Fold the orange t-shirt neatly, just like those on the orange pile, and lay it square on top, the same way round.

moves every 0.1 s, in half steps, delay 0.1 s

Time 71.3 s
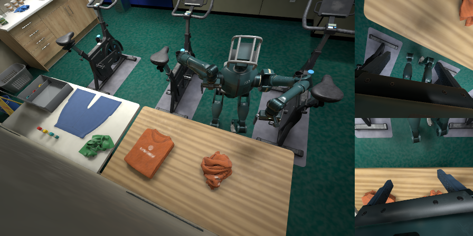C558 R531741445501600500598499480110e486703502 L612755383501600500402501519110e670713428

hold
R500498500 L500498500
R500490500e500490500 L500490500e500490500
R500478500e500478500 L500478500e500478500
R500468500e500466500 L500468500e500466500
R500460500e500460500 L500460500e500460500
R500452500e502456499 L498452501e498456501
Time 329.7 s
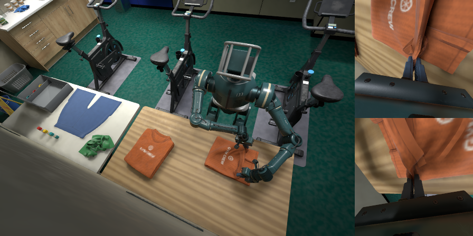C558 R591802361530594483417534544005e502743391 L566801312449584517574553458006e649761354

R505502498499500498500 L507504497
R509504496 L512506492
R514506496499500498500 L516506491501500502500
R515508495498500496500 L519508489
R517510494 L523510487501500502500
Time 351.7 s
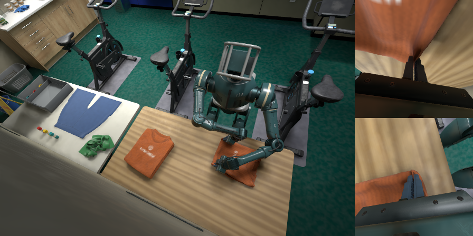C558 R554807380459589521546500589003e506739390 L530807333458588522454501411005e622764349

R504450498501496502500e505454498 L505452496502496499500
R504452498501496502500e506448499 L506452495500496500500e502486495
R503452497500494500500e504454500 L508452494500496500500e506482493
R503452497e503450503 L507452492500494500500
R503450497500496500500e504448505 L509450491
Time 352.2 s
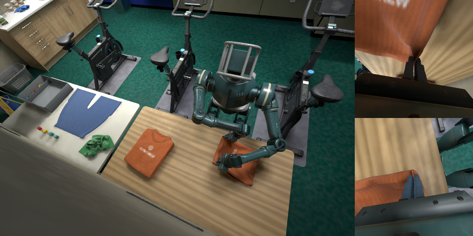C558 R555792379458588519542500591003e507728390 L532792332458588520458501409005e624759347

R503450497500496500500e509454505 L510452493500496500500
R504450498502494499500e505456506 L510450493500496500500
R502452499e508454507 L510450493500496500500
R501452497500496500500e507452510 L511450491500496500500
R503452497500496500500e508454512 L511450491500496500500
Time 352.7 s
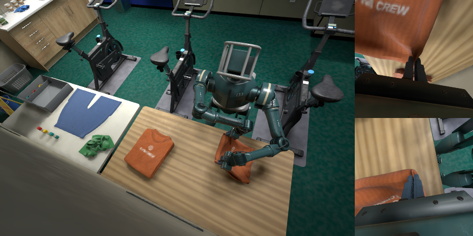C558 R555780379457588519539500592003e508715391 L534781330457588519461501408005e625753345

R501452497500494500500e508452514 L510450493500496500500
R501452497e508456514 L508450494500494500500
R499452498501494502500e507458515 L508452494502494499500
R498452496501494502500e508456518 L507452492500494500500
R497452497501490502500e506458519 L506452495500490500500
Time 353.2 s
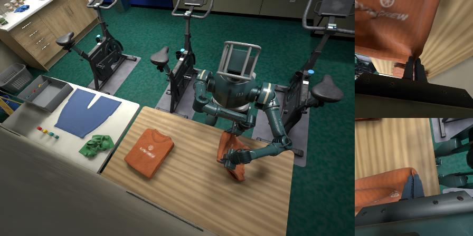C558 R555766378456588516534500594003e510703395 L537766328456588517466501406005e626747344

R493452499501488502500e503458521 L506450495501488502500
R488450499499486503500e501452526 L506448493501488502500
R485450500499486503500e501448530 L506450493501486502500
R482448499501486502500e497450532 L506448495499486503500
R480448500501488502500e491460528 L506448495499488503500
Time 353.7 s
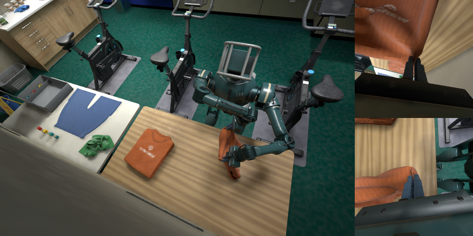C558 R553752378453587511523500597003e511690401 L539753326453588512477501403005e626741343

R478450501501488502500e492462530 L506450495501488502500
R477452502501486502500e494460536 L505452496501486502500
R477454502501486502500e495458537 L505452496501486502500
R477456502499486503500e495460537 L503454497501486502500
R477458502499488503500e491468533 L502458495501488502500
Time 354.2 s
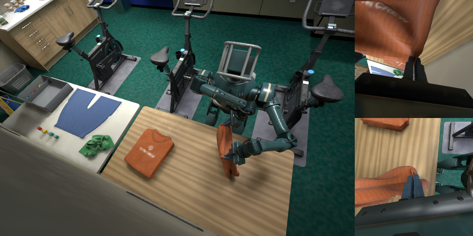C558 R547739378450587506511500599003e509679410 L540739325450587506488501401005e627735342

R477462502501488502500e490472531 L500462496499488503500
R476464500502484504500e492472535 L501466497499484503500
R474468501500482504500e488476532 L500466500499482503500
R475468503499482503500 L501468502499482503500
R472470502499482503500 L501468502499482503500
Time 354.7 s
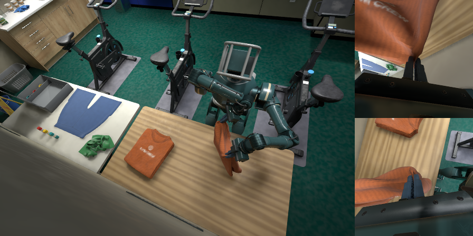C558 R541730378448585500499500600003e506671419 L541731324448585500501500400005e626729342

R470472502499482503500 L502472504499482503500
R470472502500482504500e480482533 L502472505501482502500
R470472502500482504500e486476542 L502472510501482502500
R469474503499482503500e480482538 L503474512499482503500
R467476504499482503500 L503476512499482503500
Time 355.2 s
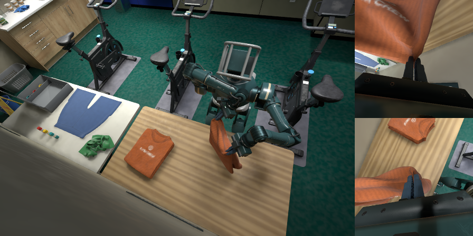C558 R532722379446584489481500598003e500667427 L541722326447584490519500402005e627725343

R467478504499482503500 L502478510499482503500
R469482505500484504500 L500482511499484503500
R473486503499486503500 L500484511499486503500
R479490503499490503500 L501490508501490502500
R486494502499494503500 L501494506501492502500
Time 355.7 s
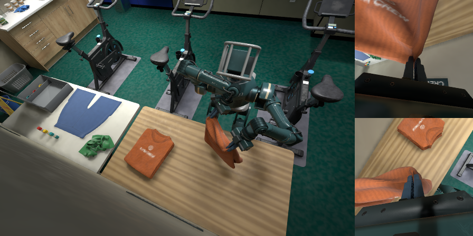C558 R524717380447582481466500594003e492666433 L542717329447582481533500406005e627722343

R494496501 L502496504
R497498499500498500500
hold
hold
hold
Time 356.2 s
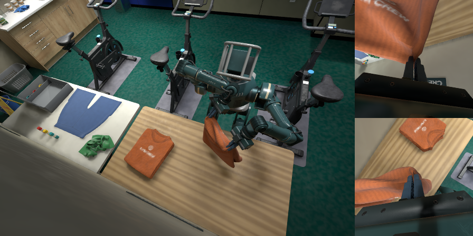C558 R522716380447582480464500593003e490666434 L542716330447582480536501407005e628721343

hold
hold
hold
R496498502500498500500 L501498502500498500500
R492498501500494500500 L502498504500494500500
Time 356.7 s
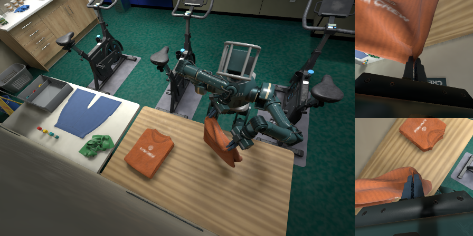C558 R522716380447582480464500593003e490666434 L542716330447582480536501407005e628721343

R486496502498490501500 L501496506498490501500
R483496501499488503500 L501496508498488501500
R478496501497486503500e478500519 L503494512497486503500
R476496500497484503500e473502523 L504494514497484503500
R474494501497484503500 L502494514499482503500
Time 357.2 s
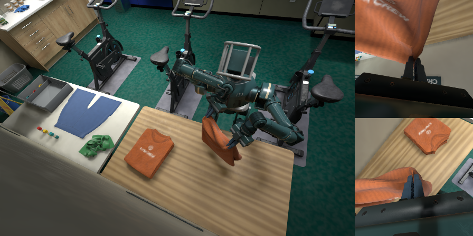C558 R518715380448581473455501589003e485667437 L542715332447581473545500411005e628720343

R474494501499484503500 L501494513499482503500
R473494499499484503500 L500494515497484503500
R475494498497482503500 L502494514496484502500
R475496498497482503500 L502494514498482501500
R476496500497484503500 L501496517499482503500
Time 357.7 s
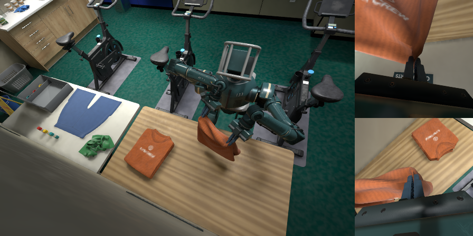C558 R511714380450579463441501581003e476669442 L543714336450579463559499419005e628718344

R475496498499484503500 L499496518499484503500e497482503
R477496497499484503500 L501496517499484503500e502476505
R477498497497484503500 L501496517497484503500e501476506
R477498497497482503500 L501496517496482502500e501474506
R479496497496482502500 L501496517498482501500e499472507
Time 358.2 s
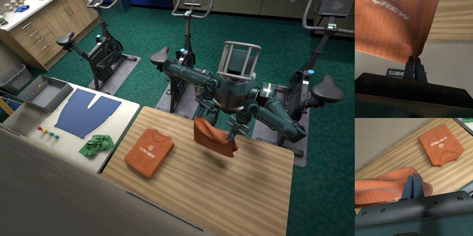C558 R504713379454577455430500571003e468673447 L543713340454577455570500429005e628713345

R479498497496484502500 L501496517498484501500e497472508
R478498495496484502500 L499498518498484501500e495472509
R478498495496482502500 L499498518496482502500e492470510
R478496495496482502500 L498496521496482502500e490468511
R479498497496484502500 L498496521496484502500e488468512
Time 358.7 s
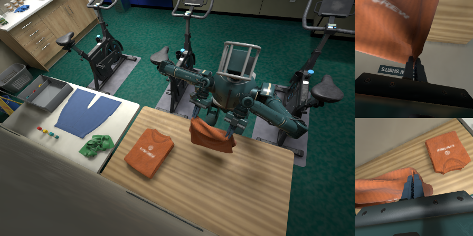C558 R498713378462575446419501558003e460679453 L543713345461575446581499441005e627705347

R480498494497484503500 L498498521498484501500e486468513
R480498494499484503500 L498498521498482501500e484468514
R480498494498484501500 L497496521498482501500e482468515
R480498494496482502500 L495498522496484502500e483468516
R480498494496482502500 L496498524496484502500e481468517
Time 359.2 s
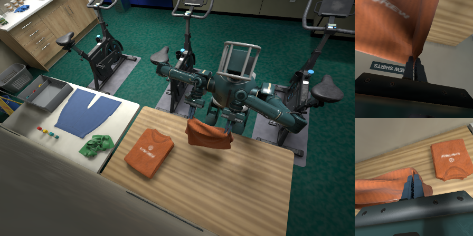C558 R493712376469573439411501546003e454686458 L542712350470573439589499455005e623697351

R481498491496484502500 L497498523498482501500e480468518
R483498492496486502500 L497498521498484501500e482468519
R484500494496486502500 L497500517498486501500e486472517
R489500496498490501500 L498500514498490501500e490476518
R494500496500494500500 L498498510500494500500e496480515
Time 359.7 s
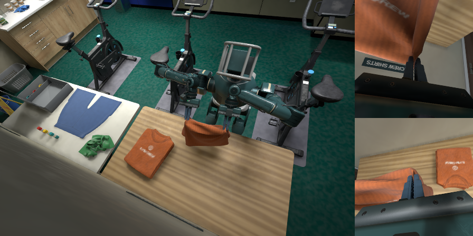C558 R488712374477571433405500532003e449692462 L541712356478571433595499468005e618688355

R497498497500496500500 L500498504500496500500
hold
hold
L500500500
hold
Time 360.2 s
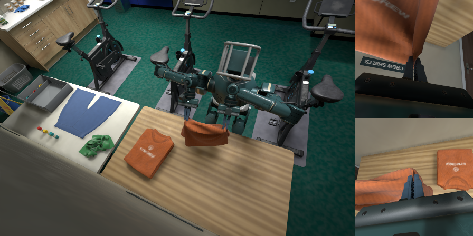C558 R488712374479571433405501530003e448694463 L541712357479571433595499470005e617686357

hold
hold
L500500500
hold
hold
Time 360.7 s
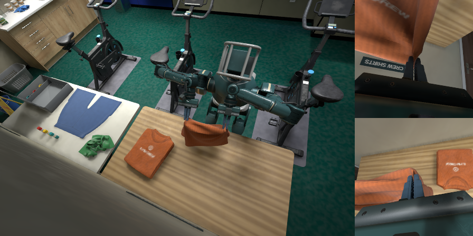C558 R488712374479571433405501530003e448694463 L541712357479571433595499470005e617686357

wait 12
B500498499
B501494496
B502489492
B503484489
B504479486
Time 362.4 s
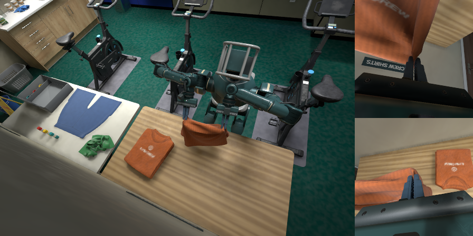C558 R485712375478571433405500532003e446694465 L538712358478571433595500469005e614686357

B505475483
B505472481
B505469479
R501500502 B506466477
B506464475
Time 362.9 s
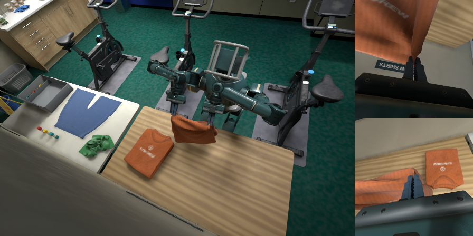C558 R466712385474571435407500538003e433694477 L518712364474571434593499463005e594686359

B506463474
B506462474
B507462475
B507464475
B506466476
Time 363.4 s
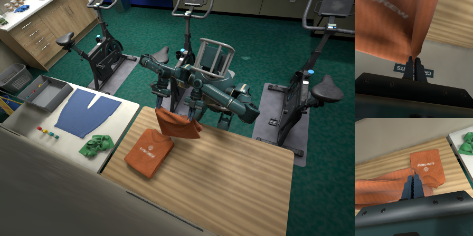C558 R443712399468571437411501545003e417694496 L493712374469571437589499455005e565686363

B505468478
B505470480
B505474482
B504478485
B503483488
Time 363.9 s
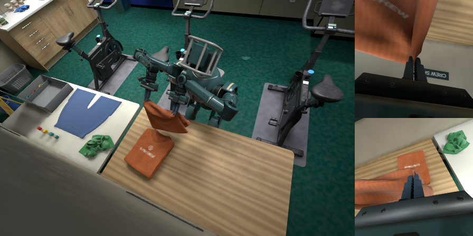C558 R420712417463571440415501553003e404694513 L467712386463571440585499447005e541686368

B502487492
B501492495
hold
hold
hold
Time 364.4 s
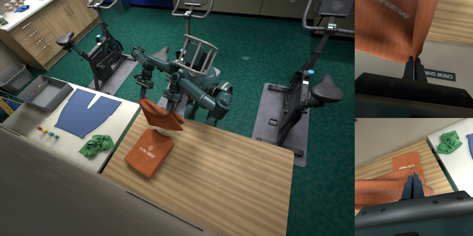C558 R413712423461571441417501555003e400694519 L460712391461571441583499445005e533686371

hold
hold
hold
hold
hold
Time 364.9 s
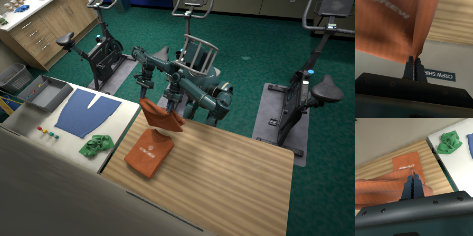C558 R413712422461571441417500555003e400694519 L460712391461571441583499445005e533686371

hold
hold
hold
hold
hold
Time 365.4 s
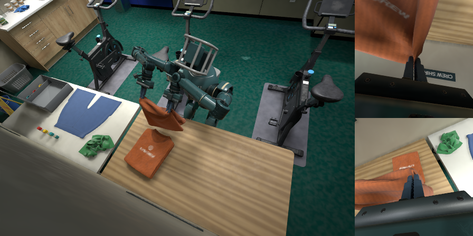C558 R413712422461571441417500555003e400694519 L460712391461571441583499445005e533686371

hold
hold
hold
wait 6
R494502500 L496502501
R487506500 L488506502e499490508
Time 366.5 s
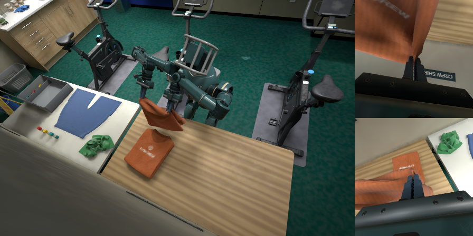C558 R413712422461571441417501555003e400694519 L460712391461571441583499445005e533686371

R479508503 L479510503e500480516
R474512504 L474510504e498478520
R470516502 L470514502e493482519
R467518499 L470518499e486492512
R469518495 L473522496
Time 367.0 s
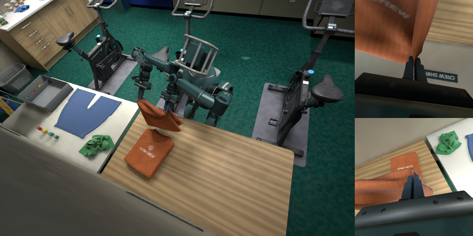C558 R408715423461571441417500555003e398697521 L454714391462571441583499445005e532682375

R475522492500500503500 L476524494500500503500
R481524490 L481524490
R485524489 L485524489
R488526486 L488526486
R490528485 L490530485
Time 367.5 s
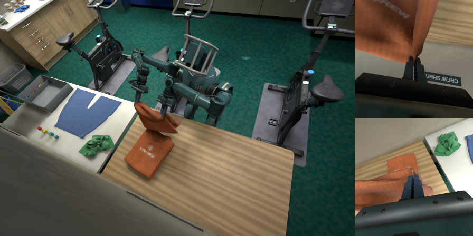C558 R401721420461571441417500555003e397701521 L448721389461571441583500445005e528684374

R490530485 L489530483
R489532483 L489530483
R490532482 L490530482
R489530481 L490532482
R489530481 L489532481
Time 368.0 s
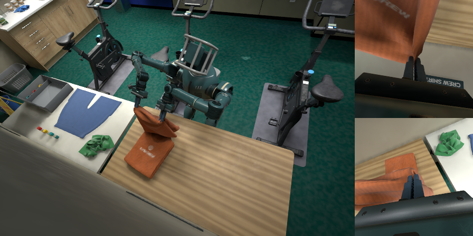C558 R398729416461571441417500555003e395704519 L445729385461571441583500445005e526688372

R489530483 L489530481
R489528483e498502488 L489528481
R489528481e498500488 L489528481
R489526481 L489528481e492524488
R489528481 L489526481
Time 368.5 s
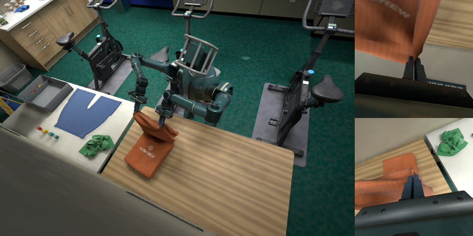C558 R395737411461570441417500555003e394705515 L442737380461571441583500445005e525693369

R487526482 L490528479
R487526479 L489528478498500501500
R487526479498500501500 L487528479
R486528480 L487526479
R487528482 L489526481
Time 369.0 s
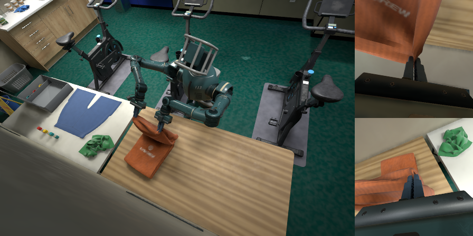C558 R392744405461570441416500555003e393707511 L439744374460570441583501445005e523698366

R489526481 L490526479
R489524478 L489526478497500500500
R486526478 L488526476
R486526478 L486526478
R487526479498502501500 L487526479
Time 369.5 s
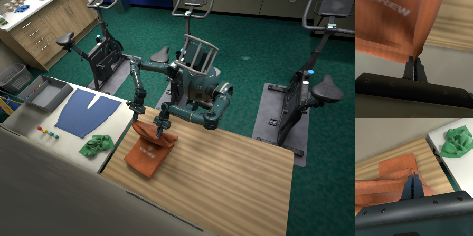C558 R389752400461570441416499555003e392709506 L436752369461570440583500445005e522703365

R489522481 L490522479
R491518484 L491520484
R492514488 L494514487
R494510492 L495510491
R496504495 L498504494
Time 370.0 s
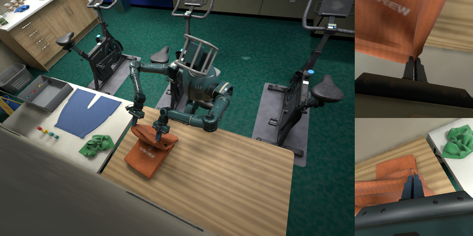C558 R386757395460569440417499556003e391711501 L433757364460570440583500445005e521707364

hold
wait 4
R498500501
hold
hold
hold
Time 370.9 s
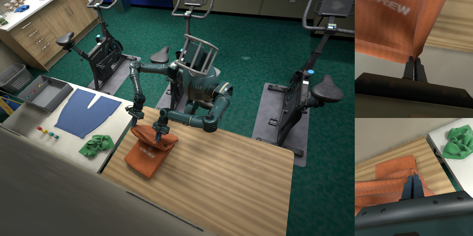C558 R385758394460569440417499555003e391712501 L433758363460570440583500445005e521707364

hold
R497504497 L497504497
R495508494 L496508493498500501500
R492512488 L492514488
R491516484 L491516484
R489520481497500500500 L489518481
R486522478 L486522478
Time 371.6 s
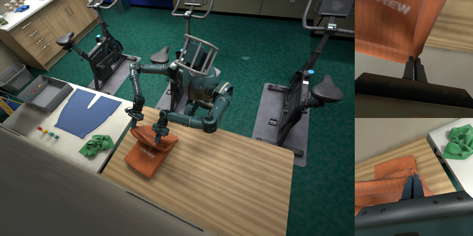C558 R384760392460570440417499555003e391713498 L431760361460569440583500445005e520709363

R486522478498500501500 L486524478498500501500
R486522478 L486524478
R486524478 L488524476498500501500
R486524478e502506477 L486524478e493510501
R486524478498500501500e502508477 L486522478
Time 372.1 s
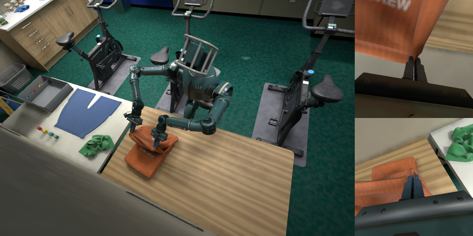C558 R381766386460569439417500555003e391716493 L428766355460569439583500445005e518713363

R486524478e502510480 L486522478498500501500
R486526478 L488524476
R486524478 L488524476
R486522478 L488524476
R487524479497500500500 L486524478498500501500
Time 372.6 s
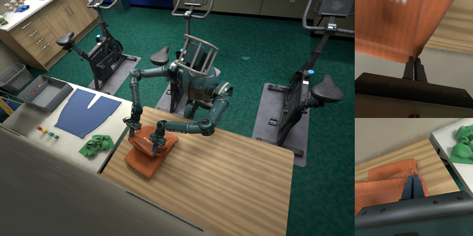C558 R377773380459568439417500555003e391718487 L424773348459568439584501445005e516717363

R487524479 L486524478
R486526478498500501500 L489526478497500500500
R486524478 L489524478
R486524478 L488524476498502501500
R486524478498500501500 L486524478
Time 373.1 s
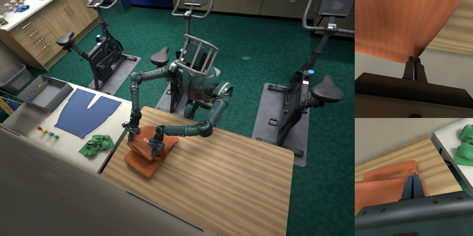C558 R373780374459567438416500555003e392723481 L420780342459567438584500445005e513722364

R487526479 L489524478498500501500
R487524479 L489524478
R487524479498502501500 L488524476498500501500
R486526478 L488526476498500501500
R485526479498500501500 L489526478497500503500
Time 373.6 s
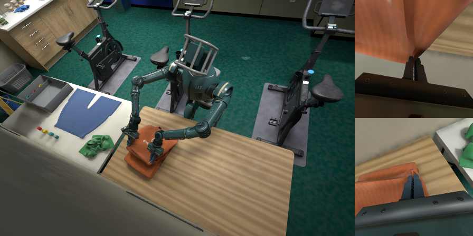C558 R370786368459566437416500555003e394728474 L417786337458566438583500445005e511728365

R487524479497500503500 L489526478
R489526481 L489524478
R489524481 L489522481498500501500
R489520483 L491518484
R492514488498500501500 L494514487
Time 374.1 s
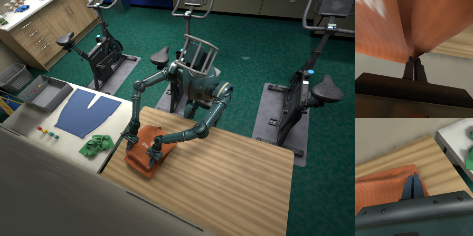C558 R366793362458565436417500555003e397733468 L413793330457565437583501444005e508734367

R495510491 L495510491
R496506495
L499502498
hold
hold
